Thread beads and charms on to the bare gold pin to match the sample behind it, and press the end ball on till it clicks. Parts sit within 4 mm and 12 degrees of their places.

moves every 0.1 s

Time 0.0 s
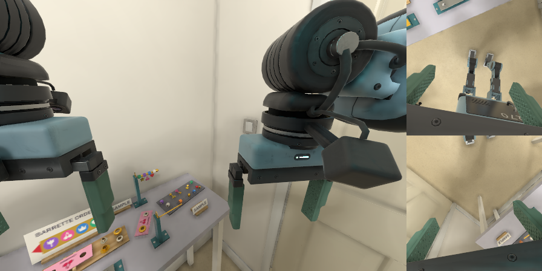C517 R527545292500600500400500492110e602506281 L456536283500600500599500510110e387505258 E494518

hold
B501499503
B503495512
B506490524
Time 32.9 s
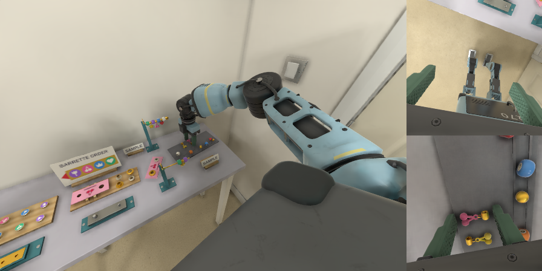C539 R486623384500600500565500424053e545539342 L435528257500600500581500559110e387498201 E463540

hold
hold
hold
R500500500500500500482
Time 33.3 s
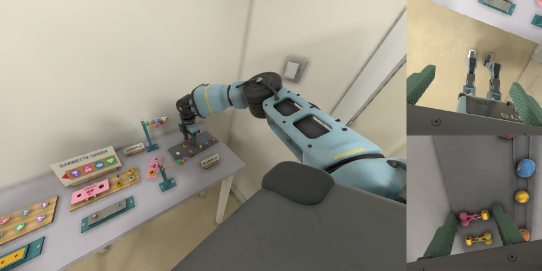C539 R486623384500600500565500424053e545539342 L435528257500600500581500559110e387498201 E463540

hold
hold
R500500500500500500493
R500499500
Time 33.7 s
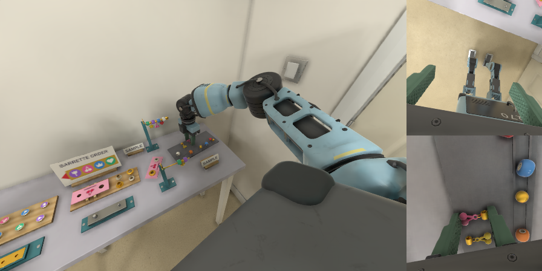C539 R486623384500600500565500424039e545539342 L435528257500600500581500559110e387498201 E463540

R500491499500498500500
R500479498500496500500
R502475492500485500500
R506479483500469500500
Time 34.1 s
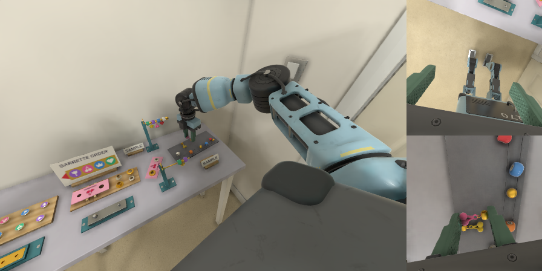C539 R487614381500600500577500437039e547535342 L435528257500600500581500559110e388498201 E463540

R507485477500458500500
R508489475500454500500e520488500
R508491474500452500500e519488499
R508492474500452500500
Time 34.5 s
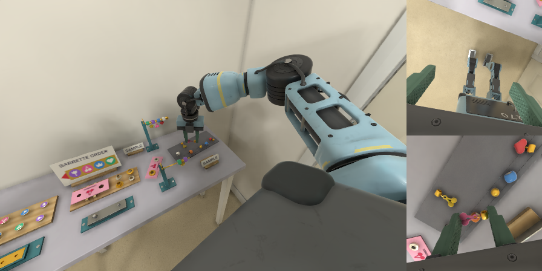C539 R490609370500600500600500502039e557529342 L435528257500600500581500559110e387498201 E463540

R507492474500452500500
R508493474500451500500
R508492474500452500500
R507491474500452500500e515495499
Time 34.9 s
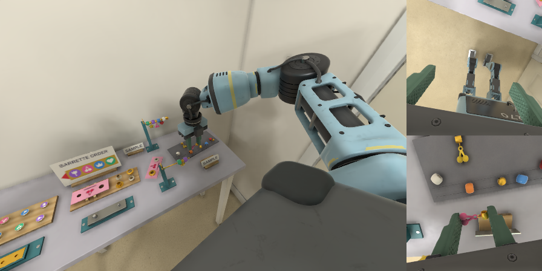C539 R493606358499600501572500569039e565528341 L435528257500600500581500559110e387498201 E463540

R507492474500452500500e513494497
R508492474500451500500
R508492474500451500500
R508492474500452500500
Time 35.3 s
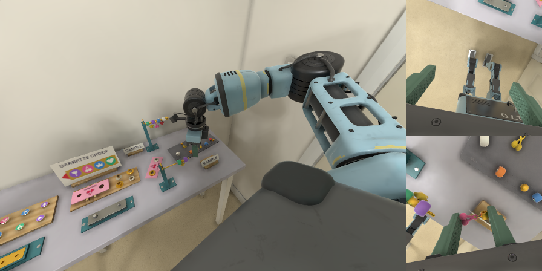C539 R496602347499600500506500600039e570526340 L435528257500600500581500559110e387498201 E463540

R506493475500454500500e508497498
R504493475499457500500e505495498
R497495479499470500500
R489498484500485500500
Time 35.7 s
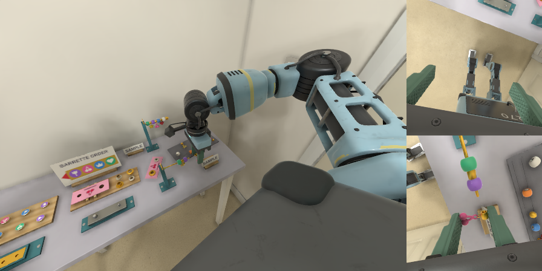C539 R496600337498600499454500589039e572525340 L435528257500600500581500559110e387498201 E463540

R488499491500495500500
hold
hold
hold
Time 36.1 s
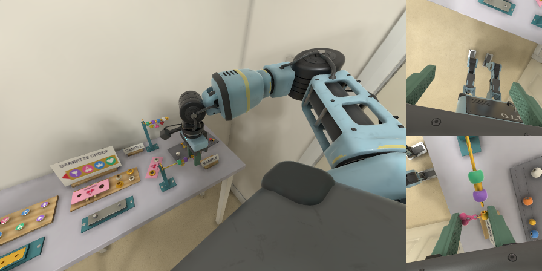C539 R493599335498600499452500588039e569525340 L435528257500600500581500559110e387498201 E463540

hold
hold
hold
hold
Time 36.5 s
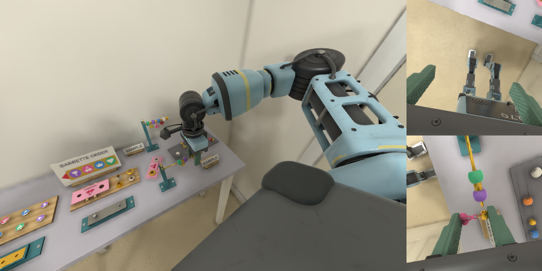C539 R493599335498600499452500588039e569525340 L435528257500600500581500559110e387498201 E463540

R498500499500500499500
R496501498501500499500
R495501498
R495500497
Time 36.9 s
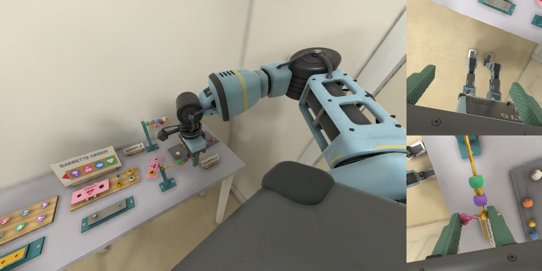C539 R492600334499600500452500588039e567525340 L435528257500600500581500559110e387498201 E463540

R495500497
R496500497
R495500497
R495500497501499500500
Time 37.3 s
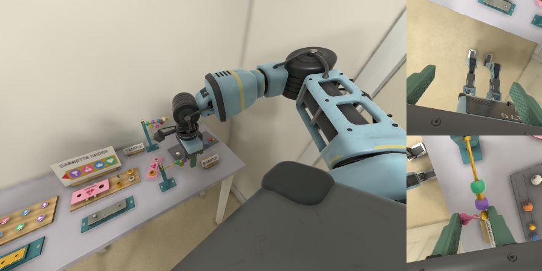C539 R490600333499600500452499588039e565524340 L435528257500600500581500559110e387498201 E463540

R496501498506500503500
R496502499511500506500
R497502500514500508500
R496502500514500508500
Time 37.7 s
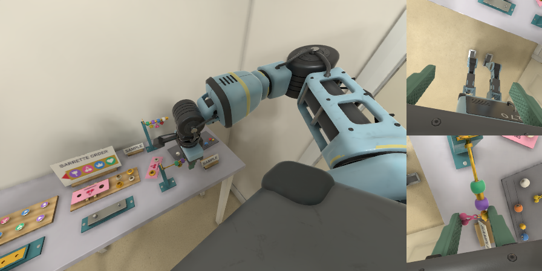C539 R488600333491598517453480586039e565523340 L435528257500600500581500559110e387498201 E463540

R496502500514501508500e500495499
R496502499514501508500e497495499
R496502499515500508500
R496502500515500508500
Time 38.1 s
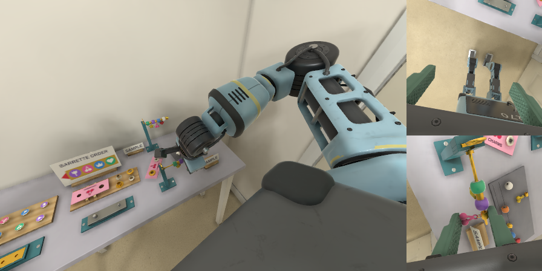C539 R486601332479590538457457579039e564522340 L435528257500600500581500559110e387498201 E463540

R496501500513500508500
R497502500511500507500
R498501500507500504500
R499500500503500501500
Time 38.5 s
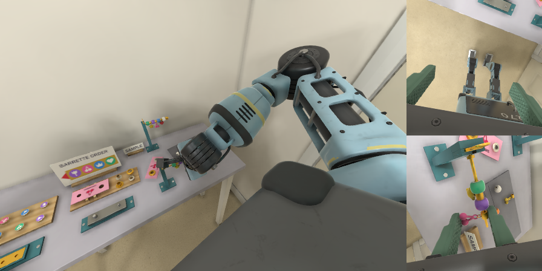C539 R485601332472582550461443572039e561524340 L435528257500600500581500559110e387498201 E463540

hold
hold
hold
R500501501500500500514
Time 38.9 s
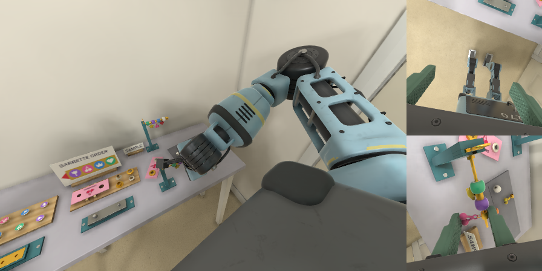C539 R485601332472582550461443572039e561524340 L435528257500600500581500559110e387498201 E463540

hold
hold
hold
R503497500500499500500
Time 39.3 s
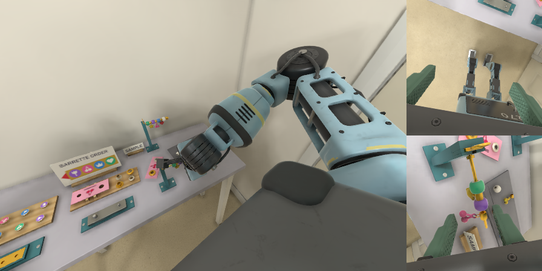C539 R485601332472582550461443572053e561524340 L435528257500600500581500559110e387498201 E463540

R510492501499497499500
R515492507497492496500
R516499520494484493500e541495493
R515507530493477490500e539493491
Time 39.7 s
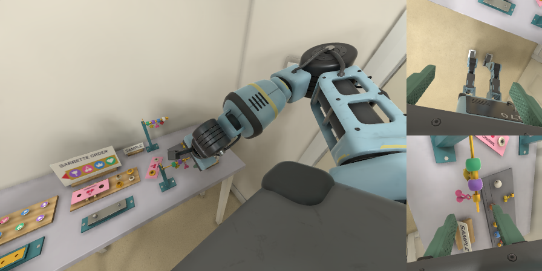C539 R492600338471587540445451567053e573522339 L435528257500600500581500559110e387498201 E463540

R513510533493475489500e528495492
R511511533494475489500e516498495
R511511533496475488500e508501498
R511511534498474488500e502507501 Le501497498
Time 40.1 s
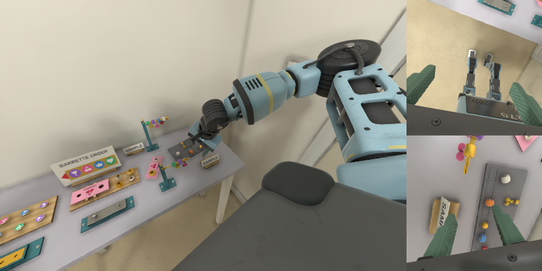C539 R497604353475594522416467544053e582521336 L435528257500600500581500559110e388498201 E463541

R512512535499472487500e499517505
R513512538500470485500e496522507
R515516539502469484500e491522508
R513513538504470486500e489518506 Le500500500
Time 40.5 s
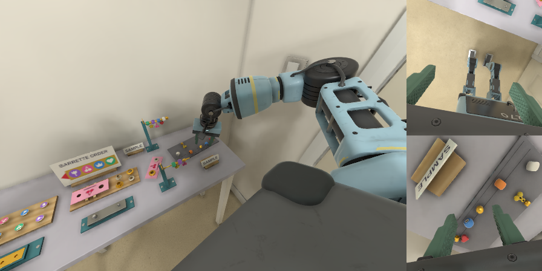C539 R504611369488598515401488502053e580529338 L435528257500600500581500559110e388497200 E463540

R511511533505474488500e488513505
R508508524504481491500
R505506515503488494500
R503502507502494498500
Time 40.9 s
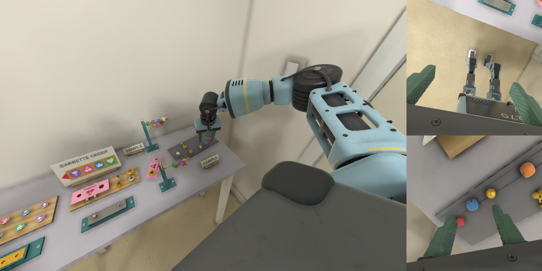C539 R507614379496598517403500477053e576534340 L435528257500600500581500559110e388498200 E463540

hold
hold
hold
R499501500500500499479
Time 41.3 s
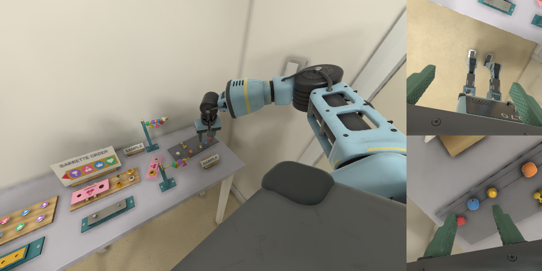C539 R507614379495598517403500476053e576534340 L435528257500600500581500559110e388498201 E463540

R499508501499501499500
R500516502
R500518503499501500500
R500516503
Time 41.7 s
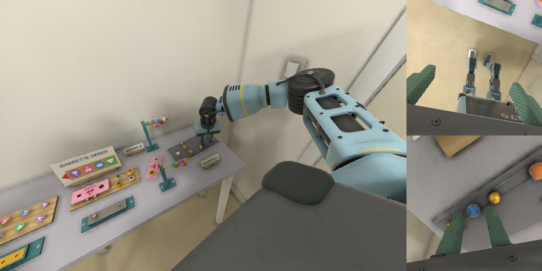C539 R507620380496599516403500478032e574536341 L435528257500600500581500559110e388498200 E463540

R499509501
hold
hold
hold
R500500500500500500482
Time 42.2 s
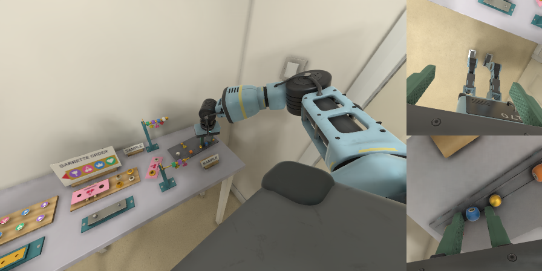C539 R506622380496599516403500478032e573537341 L435528257500600500581500559110e388498201 E463540

hold
hold
R500500500500500500493
R500498500
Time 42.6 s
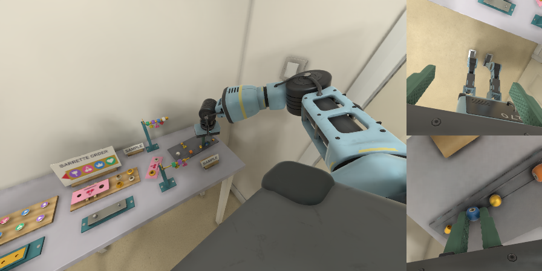C539 R506622380496599516403500478017e573537341 L435528257500600500581500559110e388498201 E463540

R501489498
R500480494500503500500
R498476484500513500500
R496476475500523500500e499483498
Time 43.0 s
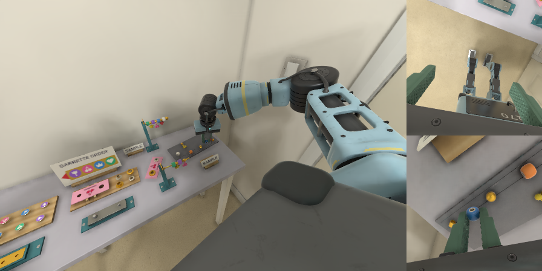C539 R506615376498599516401500486017e575534341 L435528257500600500581500559110e388498200 E463540

R494480468499531500500
R492484465499535500500
R492486464500537500500
R492488464499537500500
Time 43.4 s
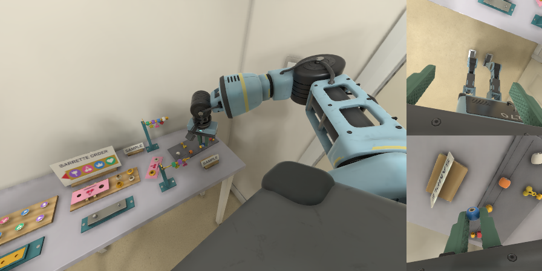C539 R503607362506599516407500536017e572528340 L435528257500600500581500559110e388497200 E463540

R492487464499537500500e485488499
R492487464500537500500e483485498
R491489466500533500500
R489491470499527500500
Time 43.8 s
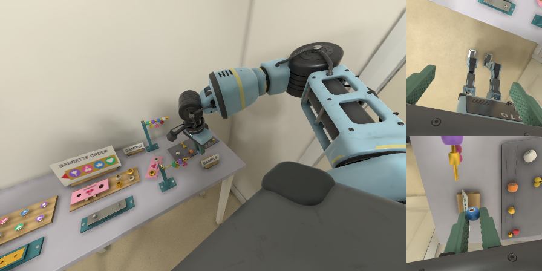C539 R499601346513599510438500579017e566522340 L435528257500600500581500559110e388497200 E463540

R486493479499517500500
R486498487500507500500
R491500493
R496500498
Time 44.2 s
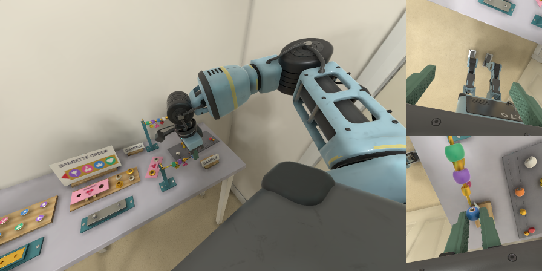C539 R494599339514599508452500588017e560520339 L435528257500600500581500559110e388497200 E463540

hold
hold
hold
R498499499
R497499498
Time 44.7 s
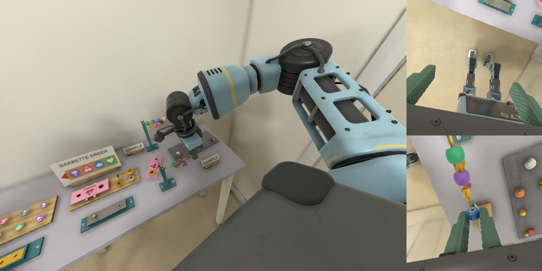C539 R493599339514599508452500588017e559520339 L435528257500600500581500559110e388497200 E463540

R496499497
R495500497
R495500497
R495500497
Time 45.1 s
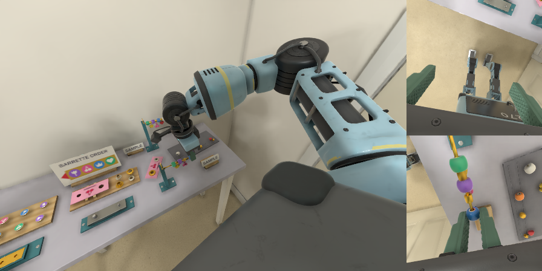C539 R491599338514599508452500587017e557520339 L435528257500600500581500559110e388497200 E463540

R495500497
R495500498
R495500498
R495500497
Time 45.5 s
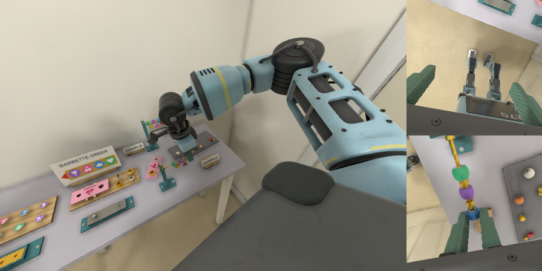C539 R489599337514599508452500588017e555520339 L435528257500600500581500559110e388497200 E463540

R495500497
R496499497
R497499498
R499500499
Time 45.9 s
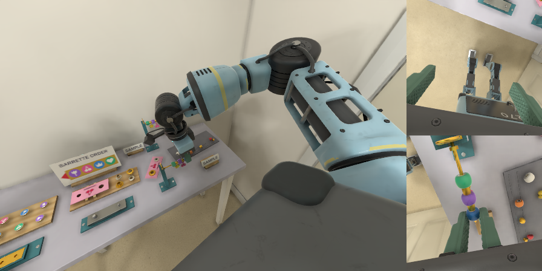C539 R487598336514599508451500587017e553520339 L435528257500600500581500559110e388497200 E463540

hold
hold
R500500501500500500528
hold
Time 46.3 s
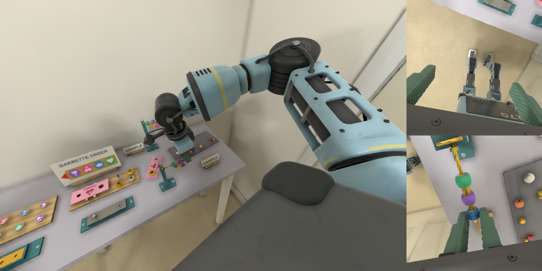C539 R487599336514599508452500587024e553520339 L435528257500600500581500559110e388497200 E463540

R500500500
hold
R501499500500501500500
R504492503500503501500
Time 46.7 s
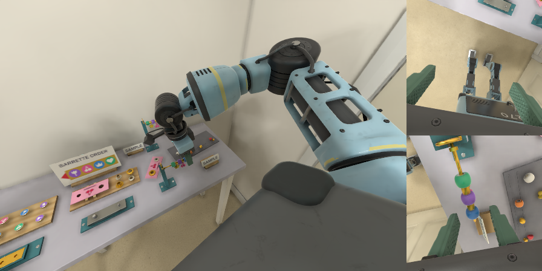C539 R487598336514599508452500588045e553520339 L435528257500600500581500559110e388497200 E463540

R508485508500508501500
R511488516499519501500e515494499
R513495523499530502500e516498500
R514500528499538502500e516503501
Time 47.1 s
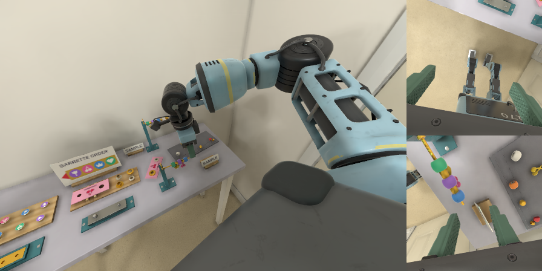C539 R491594343513599503478499598045e559519339 L435528257500600500581500559110e388498201 E463540

R514504529499541502500e514504501
R514505529500541502500e514505501
R513506529501541502500
R514511528501541502500
